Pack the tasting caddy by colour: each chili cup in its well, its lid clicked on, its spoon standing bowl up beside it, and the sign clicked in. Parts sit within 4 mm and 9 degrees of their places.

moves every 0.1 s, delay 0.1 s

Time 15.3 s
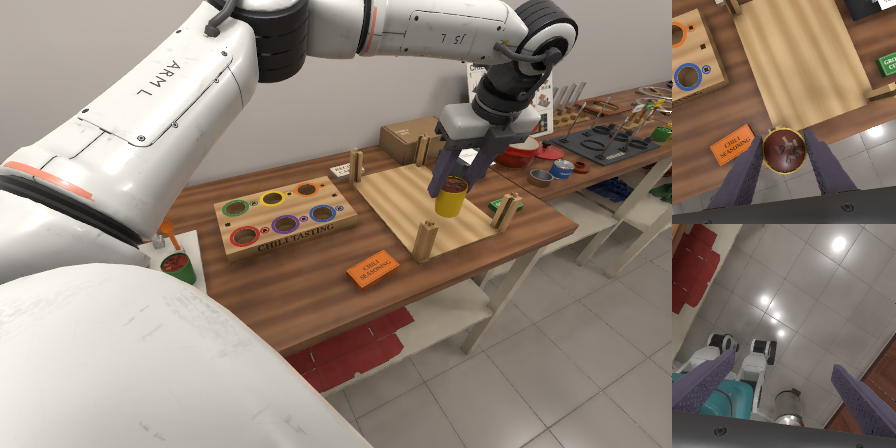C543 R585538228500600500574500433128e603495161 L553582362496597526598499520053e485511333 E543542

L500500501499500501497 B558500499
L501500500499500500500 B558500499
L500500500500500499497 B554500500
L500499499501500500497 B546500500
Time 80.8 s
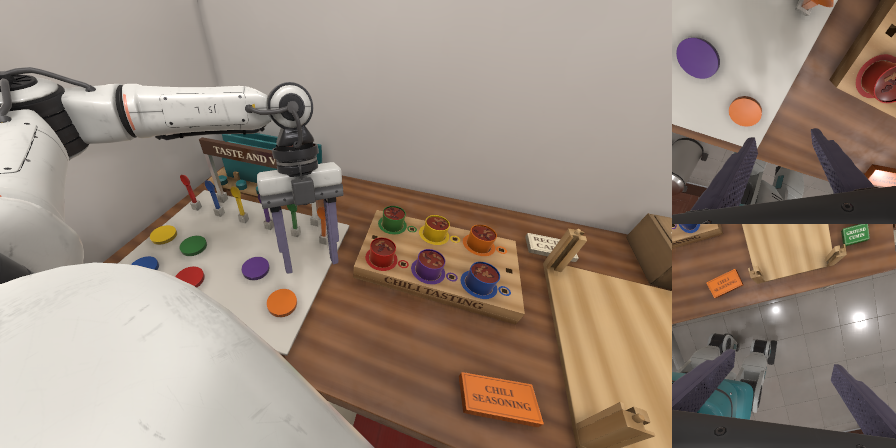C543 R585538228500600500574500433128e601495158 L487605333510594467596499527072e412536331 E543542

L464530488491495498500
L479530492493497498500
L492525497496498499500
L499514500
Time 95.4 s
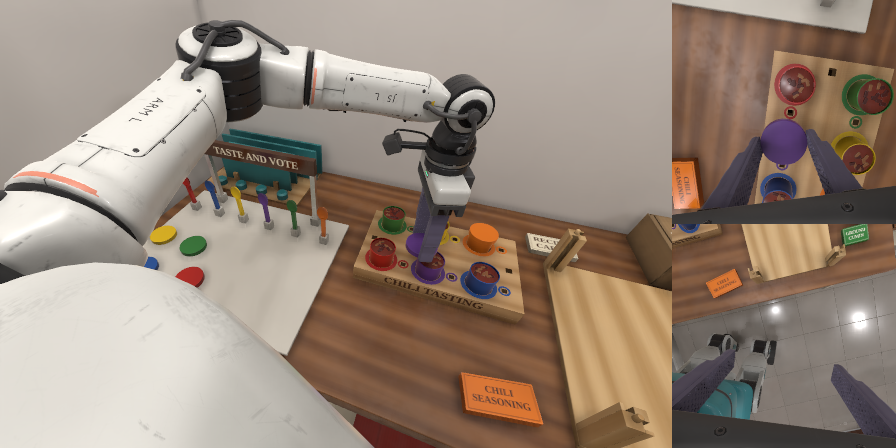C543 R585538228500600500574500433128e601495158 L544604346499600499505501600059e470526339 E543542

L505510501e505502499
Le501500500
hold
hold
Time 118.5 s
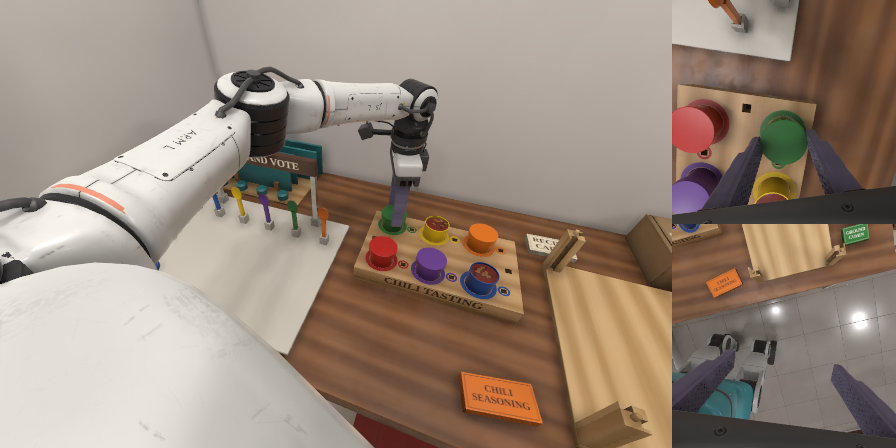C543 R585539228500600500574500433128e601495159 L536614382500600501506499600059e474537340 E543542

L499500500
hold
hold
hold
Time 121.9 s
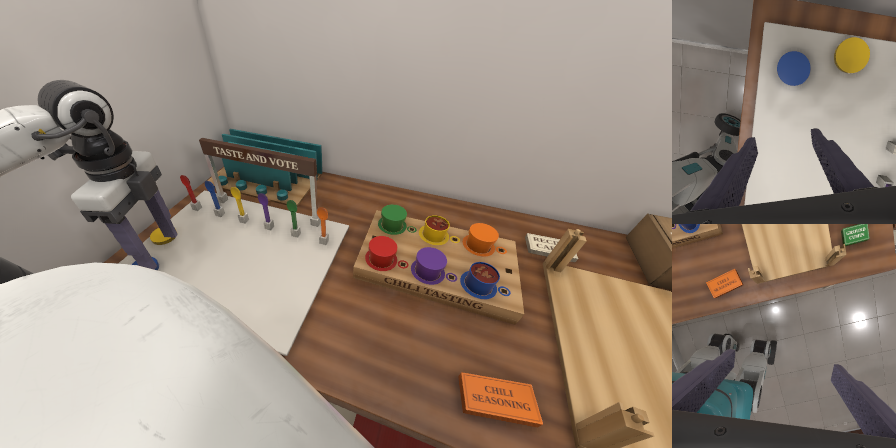C543 R585538228500600500574500433128e601495158 L414604344500600500505500600072e377548280 E543542

L455511520e500502499
L463524517e500501500
L473534513e501504502
L485533507
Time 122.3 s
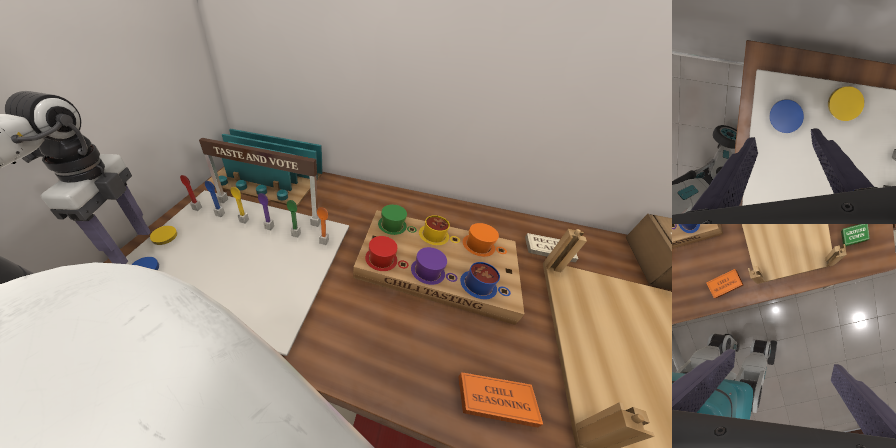C543 R585538228500600500574500433128e601495158 L395612351500600499505501600072e377548279 E543542

L496525503501500500500
L500513501
hold
hold
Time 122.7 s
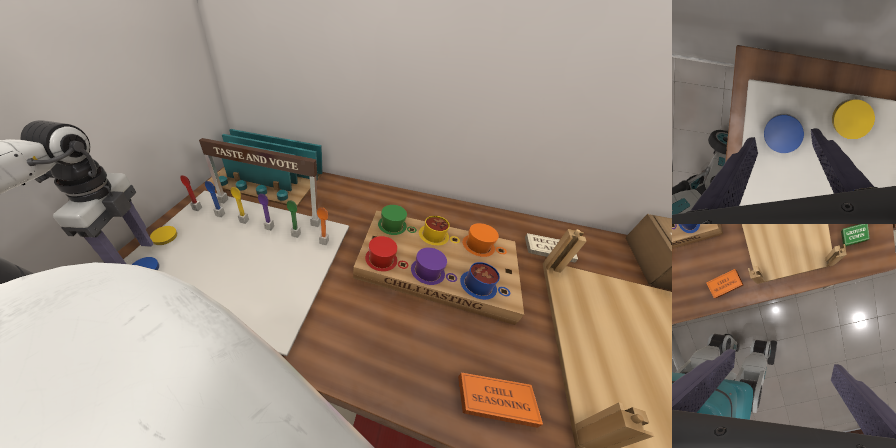C543 R585539228500600500574500433128e601495158 L393621352500600500505500600072e377549279 E543542

hold
L500505500
L500511500
L500516500
L500518500
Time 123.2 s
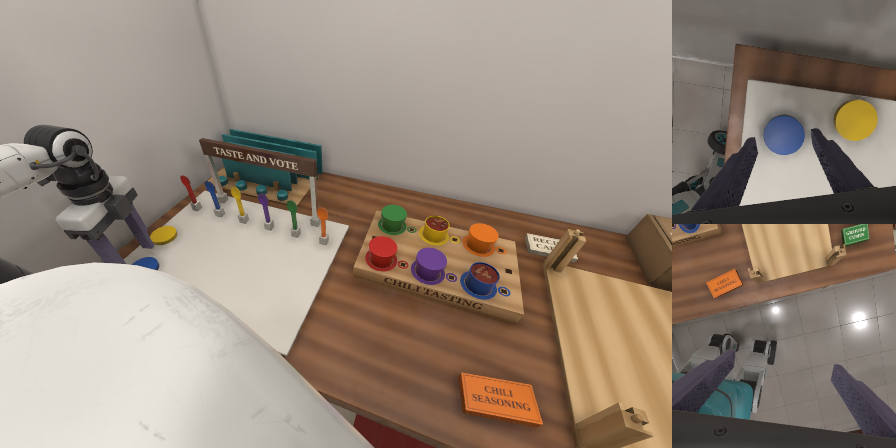C543 R585539228500600500574500433128e601495158 L393623352500600500505500600072e377549279 E543542

L500514500e501505502
L501508500
L500504500
hold
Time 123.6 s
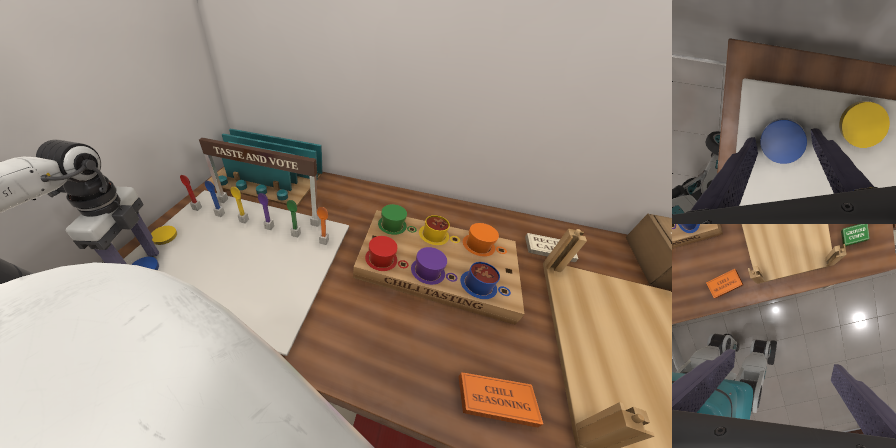C543 R585538228500600500574500433128e601495158 L393629352500600500505500600072e377551280 E543542

hold
L500500500500500500480
hold
hold
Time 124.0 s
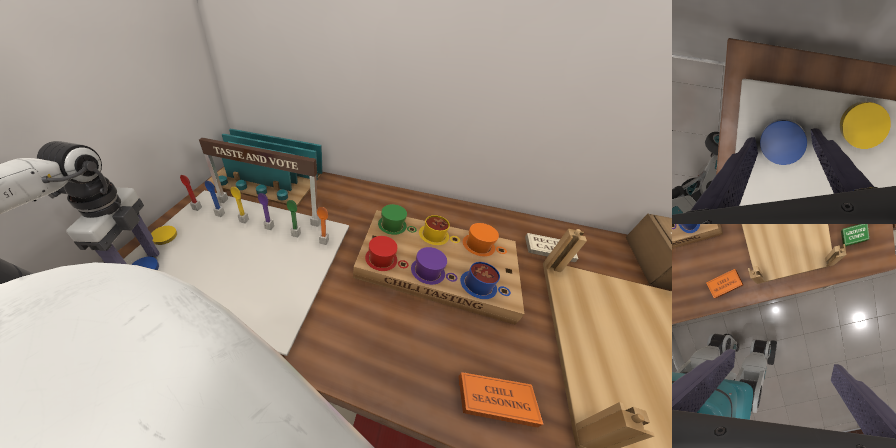C543 R585538228500600500574500433128e601495158 L393629352500600500505500600059e377551280 E543542

hold
hold
hold
L500490500500500500490
L501479500
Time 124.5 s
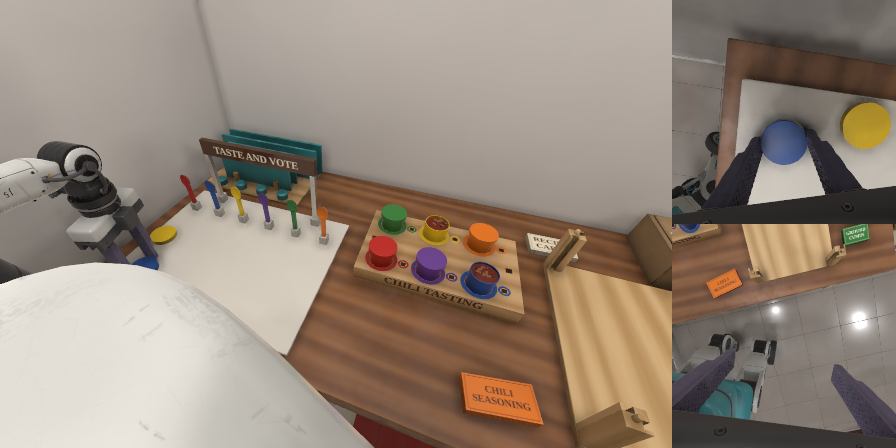C543 R585538228500600500574500433128e601495158 L393627352500600500505500600059e377550279 E543542

L507465499e499496498
L514456498e500497502
L525457498
L536463497
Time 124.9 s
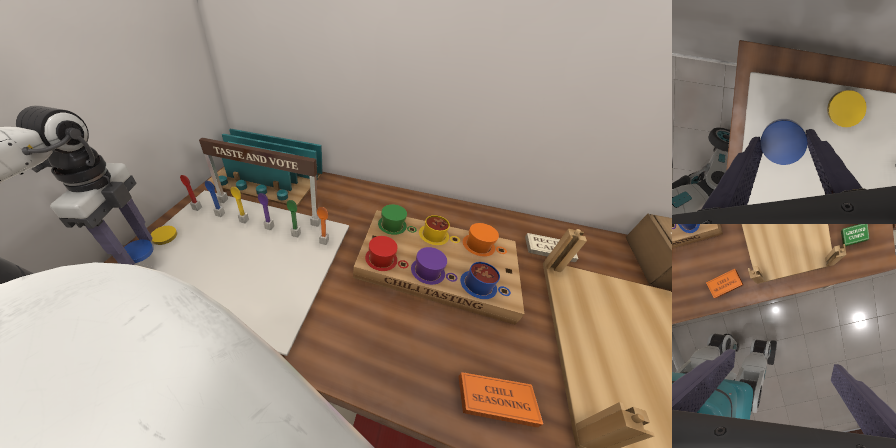C543 R585538228500600500574500433128e601495158 L399610352500600501505499600059e377548280 E543542

L545473496
L550483496e505499520
L552492496e507499524
L553497495e509497527
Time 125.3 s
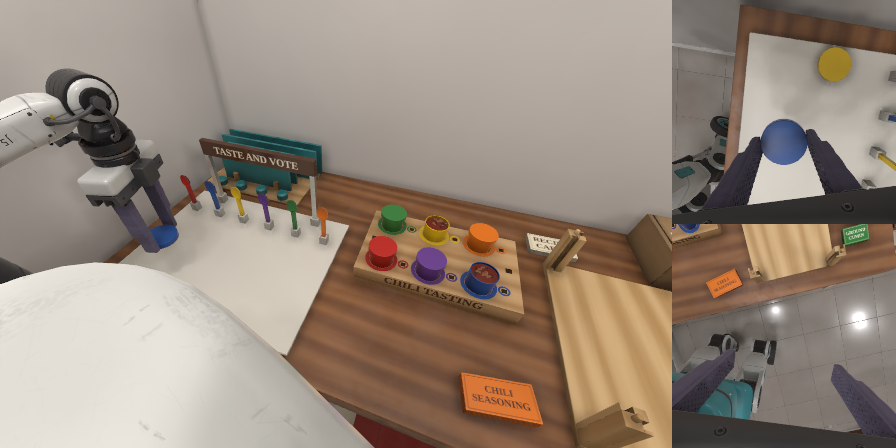C543 R585538228500600500574500433128e601495158 L417602350499600500505500600059e378547286 E543542

L554499495
L554500496
L554501495
L554500495
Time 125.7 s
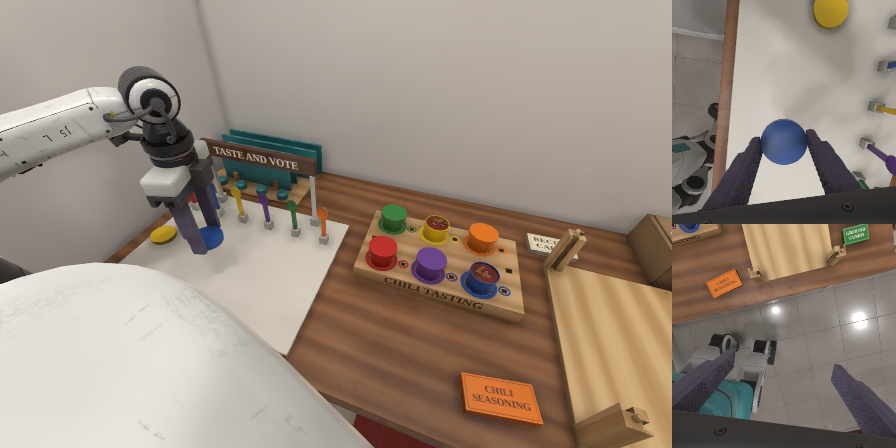C543 R585538228500600500574500433128e601495158 L441602348499600500505500600059e383544299 E543542

L553500495
L554500496
L554500496
L553500496
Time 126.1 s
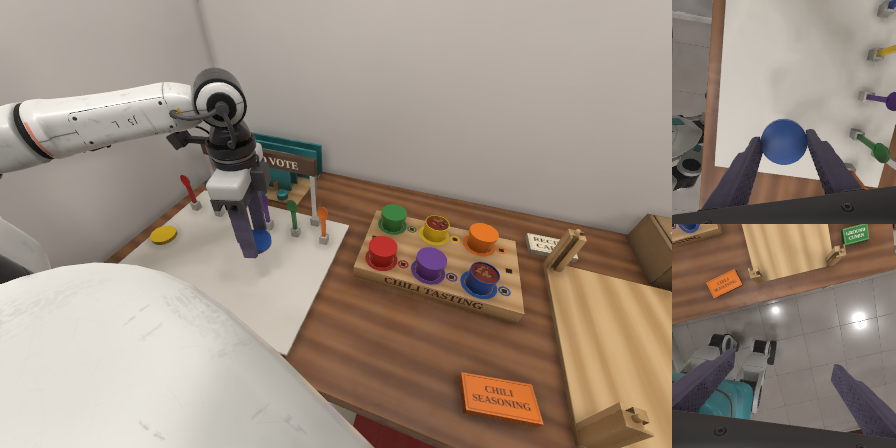C543 R585538228500600500574500433128e601495158 L465602346499600500505500600059e394539316 E543542

L553500495
L554500495e544488530
L554500496
L554499496
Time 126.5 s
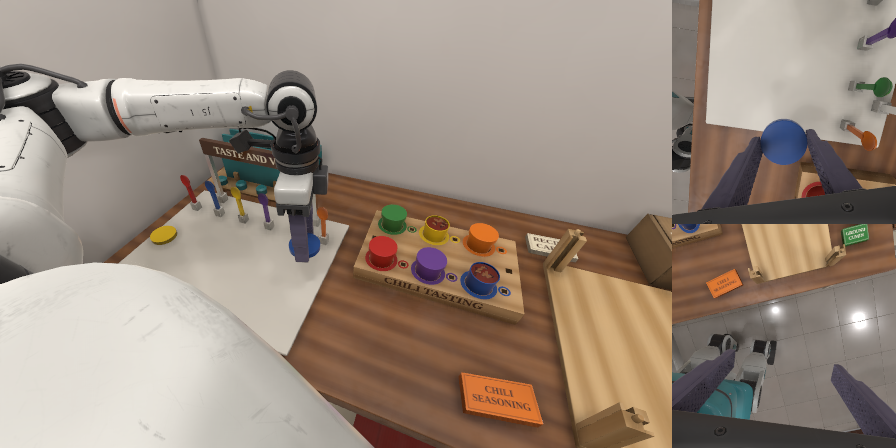C543 R585538228500600500574500433128e601495158 L489602344499600500505500600059e412535331 E543542

L553500495
L553500495
L554500496
L554500496e553493507
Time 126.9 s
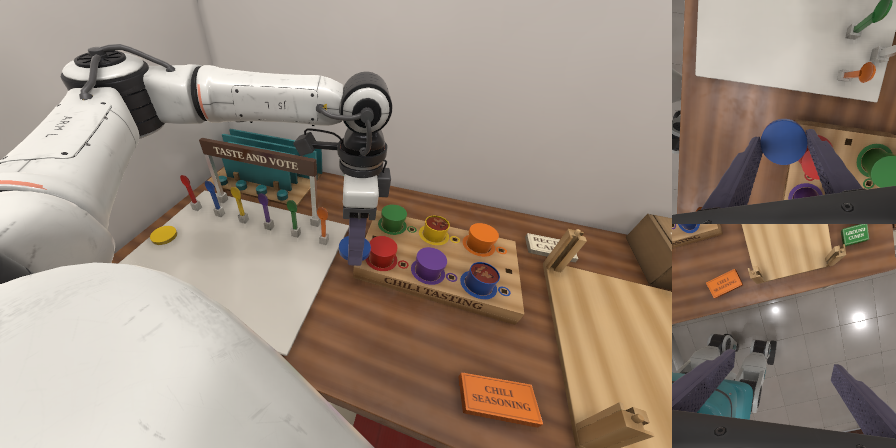C543 R585538228500600500574500433128e601495158 L512602342499600500505500600059e435532340 E543542

L553499496
L553499495
L553500495
L554501496
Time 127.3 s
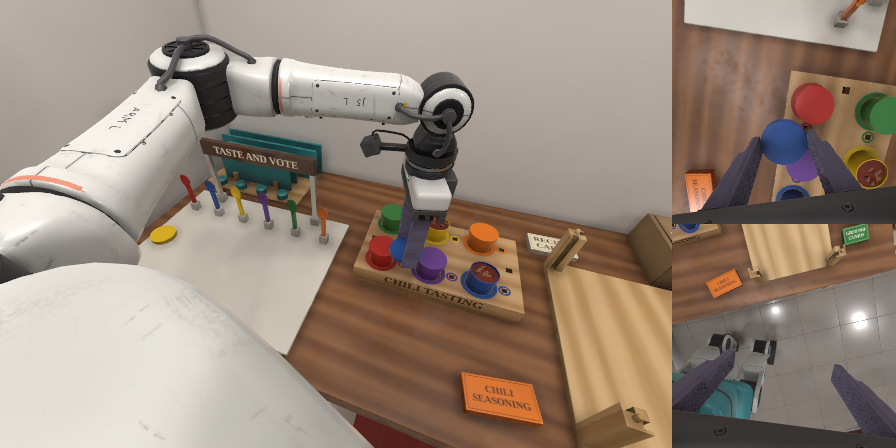C543 R585538228500600500574500433128e601495158 L539602340499600499505501600059e464530341 E543542

L554501496
L553502496
L552505496
L549508496
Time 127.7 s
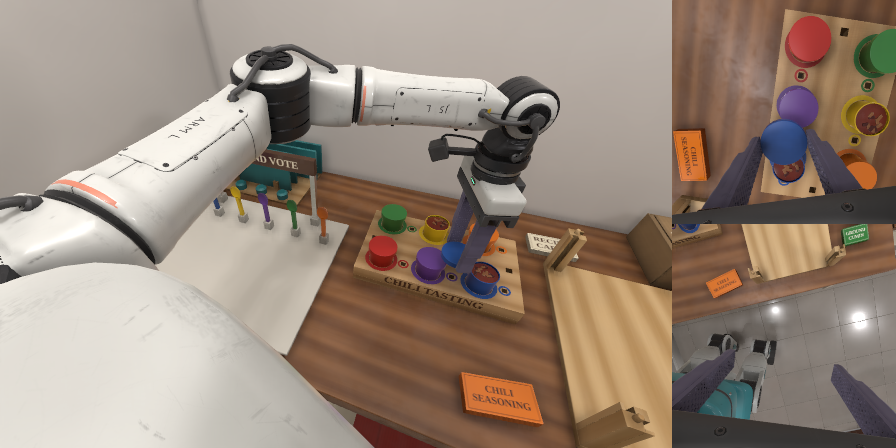C543 R585538228500600500574500433128e601495158 L559602338499600499505501600059e482531336 E543542

L534513498
L518515500
L506511501
hold
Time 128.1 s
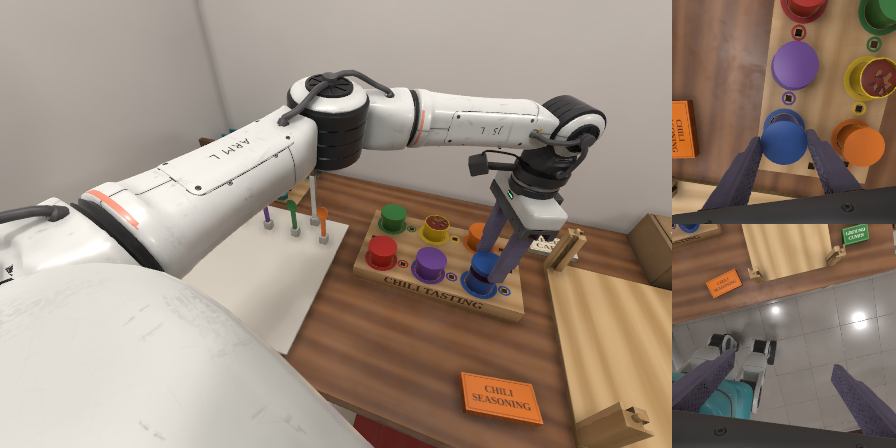C543 R585538228500600500574500433128e601495158 L572608337500600500505500600059e498535328 E543542

L500500501
hold
hold
L500504500
L500508500
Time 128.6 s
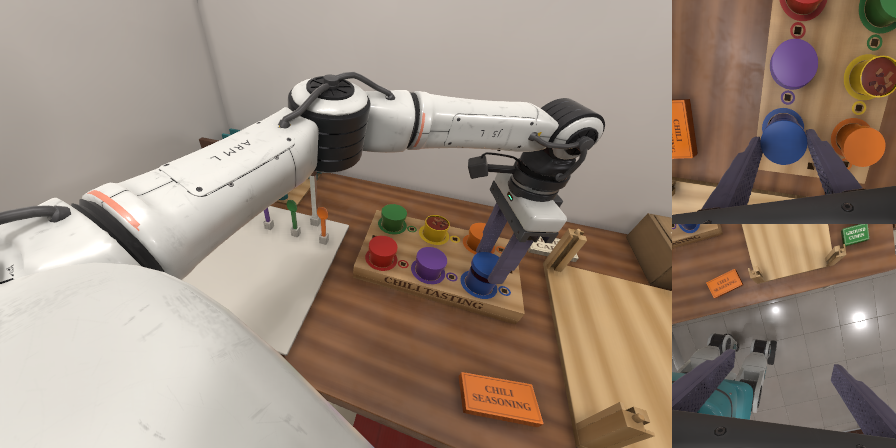C543 R585538228500600500574500433128e601495158 L572608337500600500505500600059e498535328 E543542

L499509500
L499508500
L500508500
L500507500
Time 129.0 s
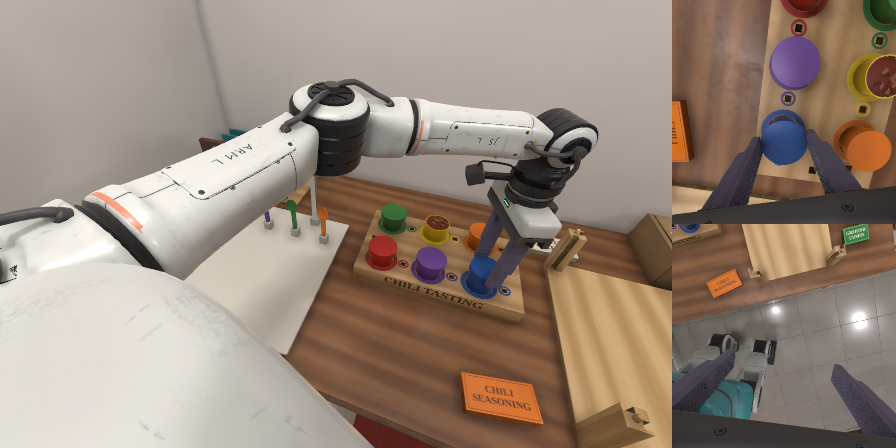C543 R585538228500600500574500433128e601495158 L572612337500600500505500600059e498537328 E543542

L500507500
L500508500
L500511500
L500513500
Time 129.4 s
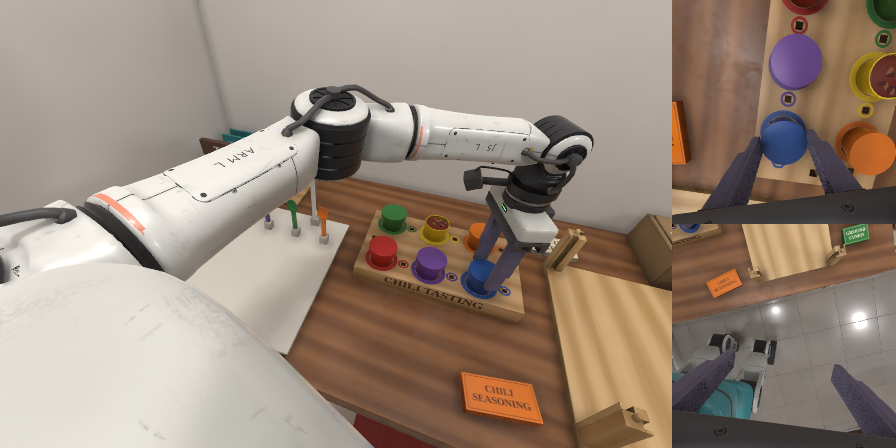C543 R585538228500600500574500433128e601495159 L573613337500600500505500600059e499538328 E543542

L500515500
L500515500
hold
hold
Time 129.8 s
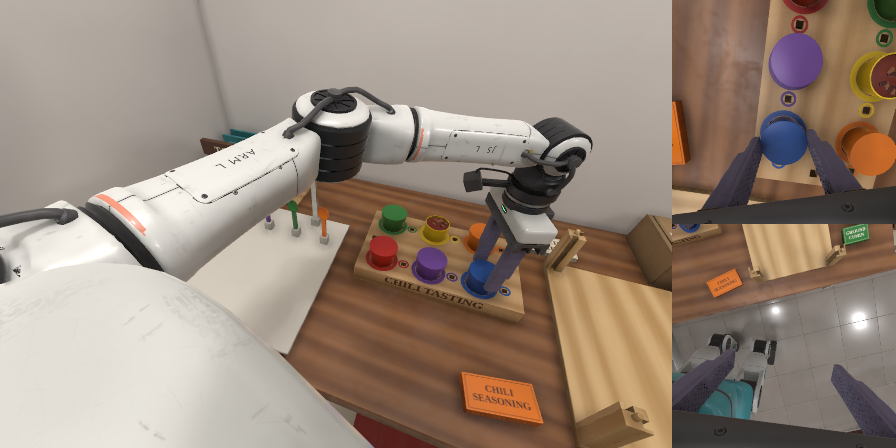C543 R585538228500600500574500433128e601495159 L573614338500600500505500600059e499539328 E543542

hold
L499507500
L499501500499500501513
L499500500
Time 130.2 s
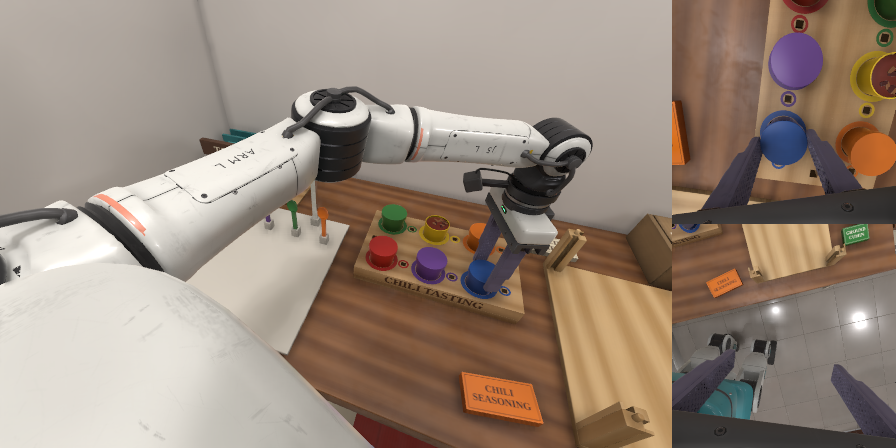C543 R585538228500600500574500432128e601495158 L572614337500600500505500600059e498538327 E543542

hold
hold
L500500500
hold
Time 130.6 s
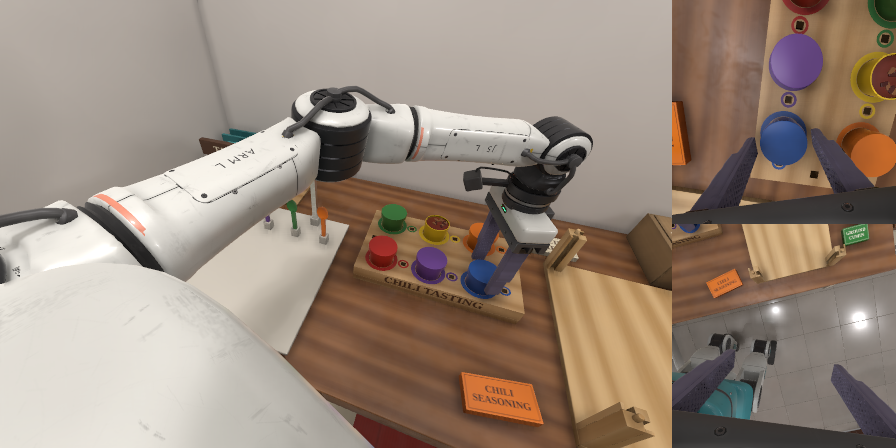C543 R585538228500600500574500433128e601495158 L572614337500600500505500600072e498538327 E543542

hold
hold
L500490500
L496480500
L479476500501501501500
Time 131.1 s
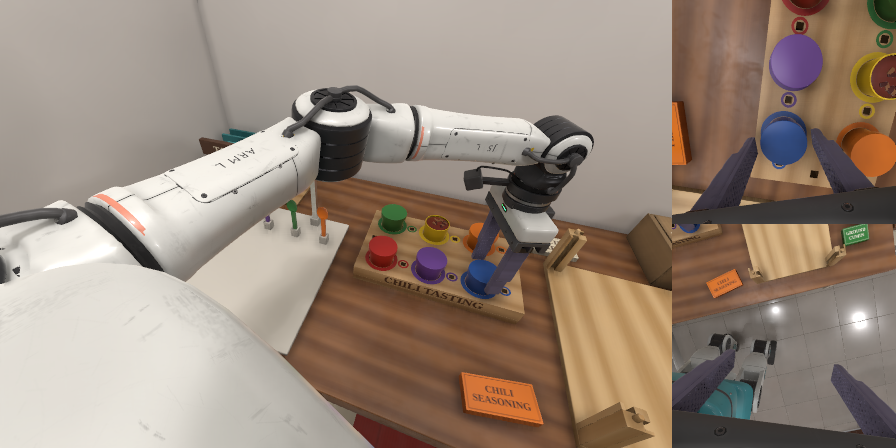C543 R585538228500600500574500433128e601495158 L572612337500600499505501600072e498538327 E543542

L462478500
L451486500500501501500
L445494500499502502500
L444499501499502503500e452492516
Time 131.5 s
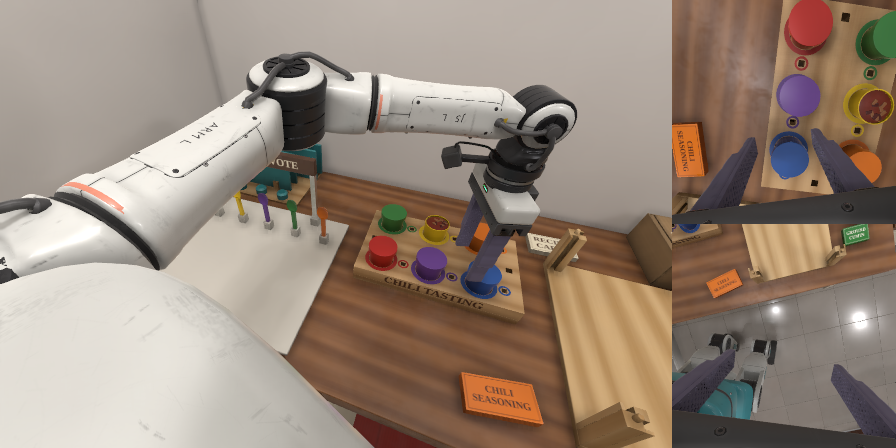C543 R585538228500600500574500433128e601495158 L558604337499600501507499600072e484532335 E543542

L444501503499502503500e452493512
L444501505500502503500e451498509
L444501506500502503500
L445500508500502503500
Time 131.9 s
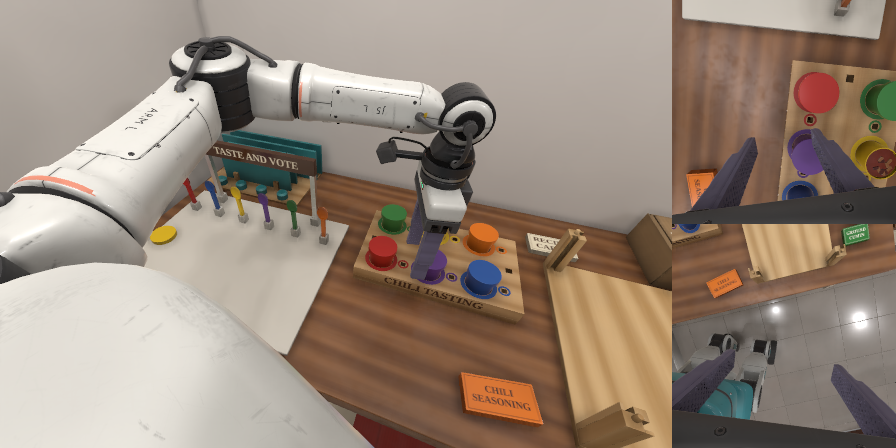C543 R585538228500600500574500433128e601495158 L531604338496600501510499599072e456530342 E543542

L445500509499502503500
L444500510499502503500
L445501510500502503500
L446501510500502503500
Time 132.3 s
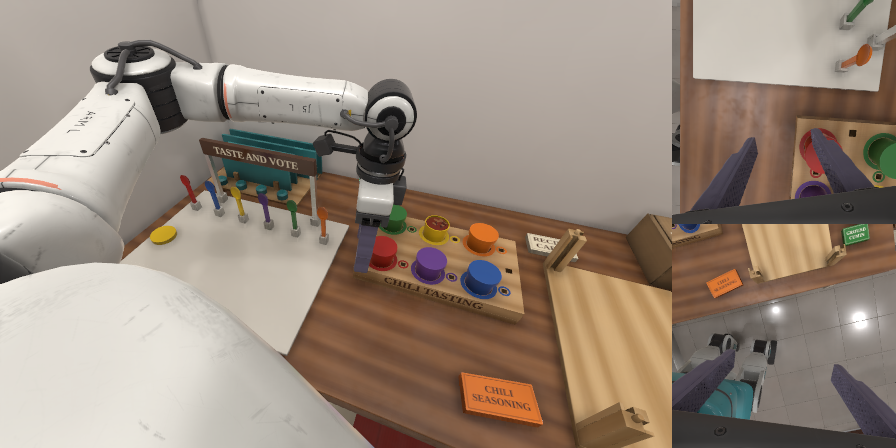C543 R585538228500600500574500433128e601495158 L510603342493600501513500599072e439531341 E543542

L446500511500503503500
L446499513501503503500
L446500513501502503500
L446500512500502503500
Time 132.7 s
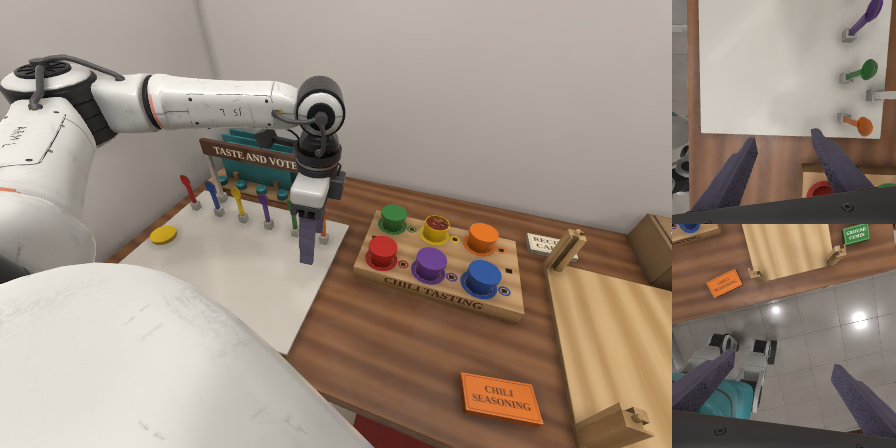C543 R585538228500600500574500433128e601495158 L486603347490599502517500599072e418534334 E543542

L447500512500502503500
L447500514500502503500
L447500514500503503500
L447500514501503503500
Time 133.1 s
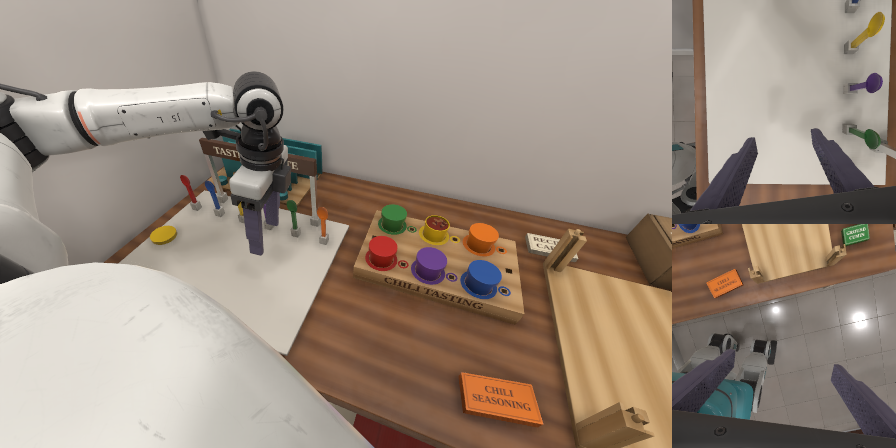C543 R585538228500600500574500433128e601495158 L462603352487599503520500598072e401537323 E543542

L447500515501502503500e476509473
L447500516501502503500e480509474
L448500517501502503500e484509477
L448500518501502503500e487507480
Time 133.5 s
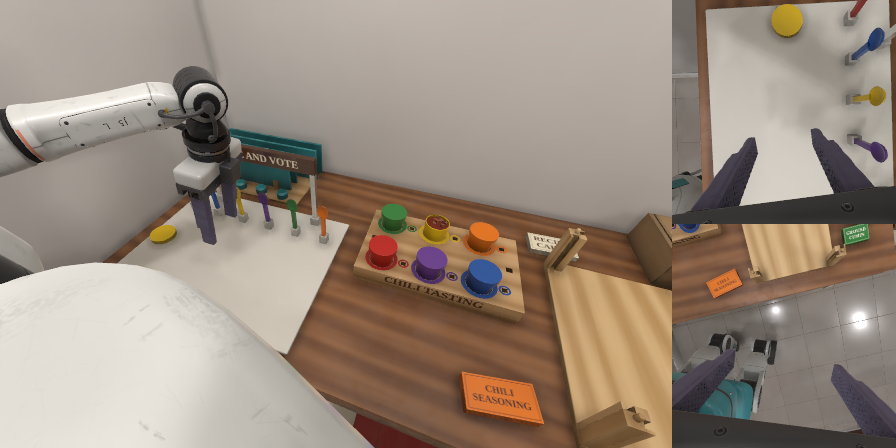C543 R585538228500600500574500433128e601495158 L438603359483598504524500597072e390541311 E543542

L448500519501502503500e489505482
L449500521501502503500e493503488
L450500522501502503500e495502491
L451504523501502502500e497502494
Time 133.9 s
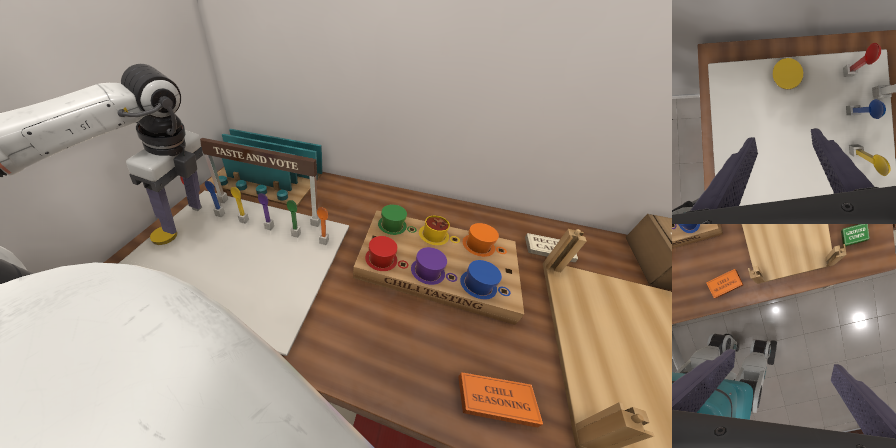C543 R585538228500600500574500432128e601495158 L413603368480598505527500596072e385544302 E543542

L454509524501502502500
L462523520501502502500
L472534516501502502500
L485533509
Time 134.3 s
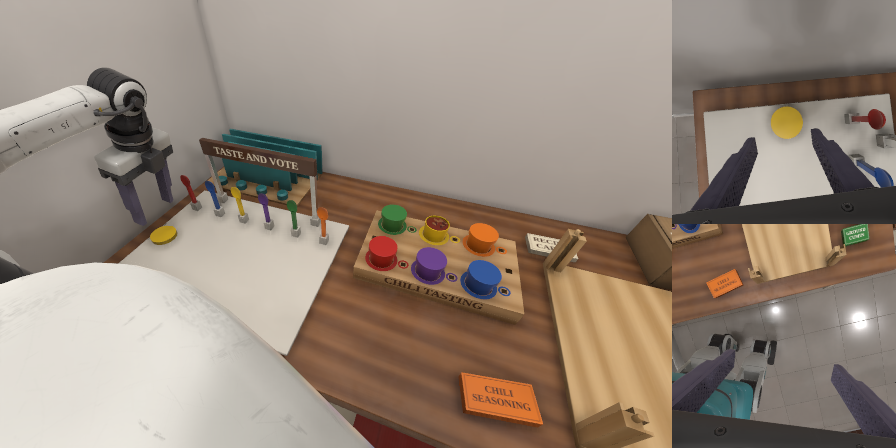C543 R585538228500600500574500433128e601495158 L394611377478597506530501595072e385543302 E543542

L495526504501501501500
L500514501
hold
hold
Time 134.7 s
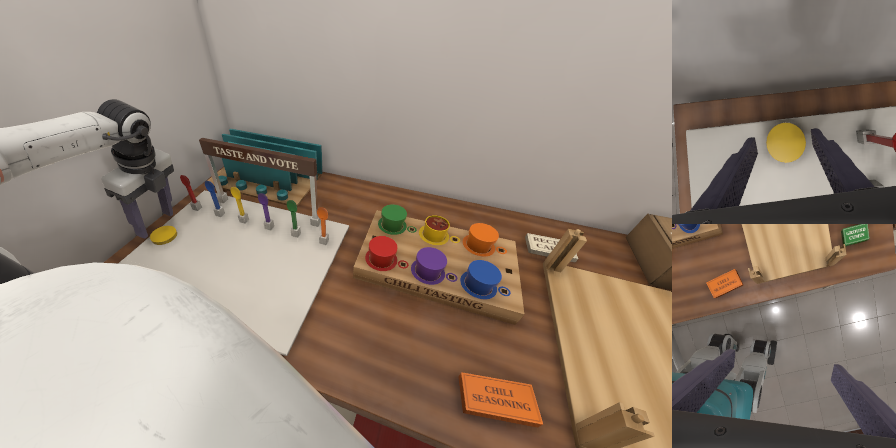C543 R585538228500600500574500433128e601495158 L391620379477597507531501595072e385543303 E543542

hold
L501505500
L501511500e501503501
L500516500
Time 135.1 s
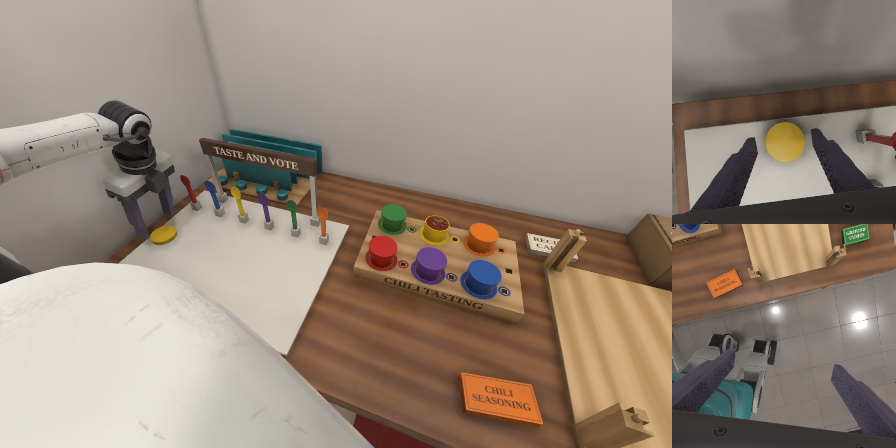C543 R585538228500600500574500433128e601495158 L391621379477597507531500595072e385543303 E543542

L500517501
L500514500
L501509500
L500504500
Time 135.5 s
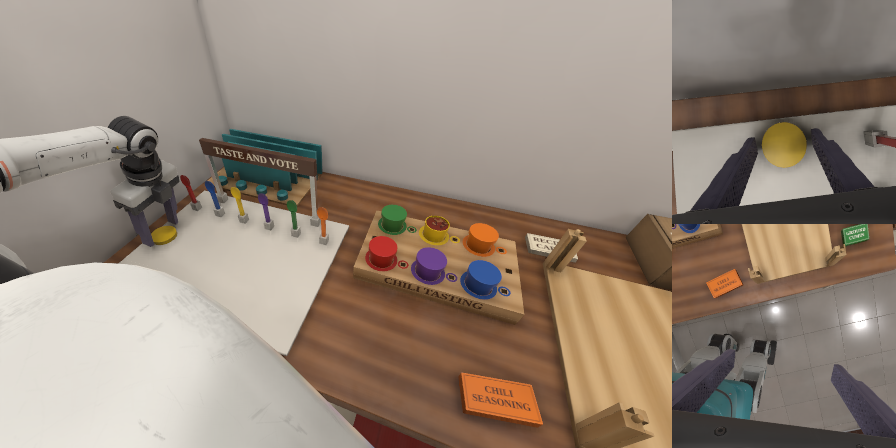C543 R585538228500600500574500433128e601495158 L391627379477597507531500595072e386543304 E543542

hold
hold
L500500500500500500480
L500501500
hold
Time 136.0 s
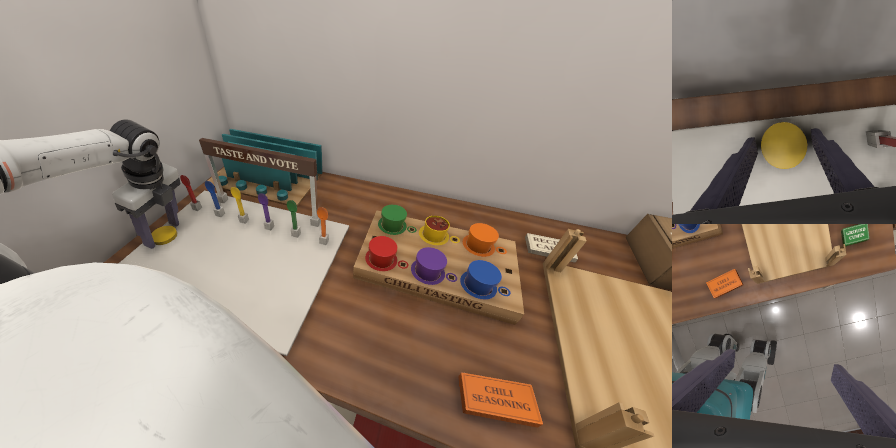C543 R585538228500600500574500433128e601495158 L391628379477597507531500595072e386543305 E543542

hold
hold
hold
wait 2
L500490500500500500490
